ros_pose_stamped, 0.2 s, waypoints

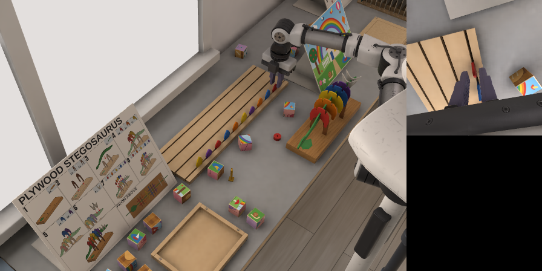R 779 -158 56, 0 0 -100, -96 -26 0, 18. Base. Camera -103 800 1232, 53 -38 -75, -59 -81 -1
pose: {position: {x: 0.7786, y: -0.1582, z: 0.0557}, orientation: {x: -0.795, y: 0.606, z: 0.000, w: 0.002}}
gripper: {position: 0.0181}
base: {forward: 0.0000, left: 0.0000, turn_left: 0.000}

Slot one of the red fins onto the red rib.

pose: {position: {x: 0.7786, y: -0.1582, z: 0.0447}, orientation: {x: -0.795, y: 0.606, z: -0.001, w: 0.003}}
base: {forward: 0.0001, left: 0.0000, turn_left: 0.000}
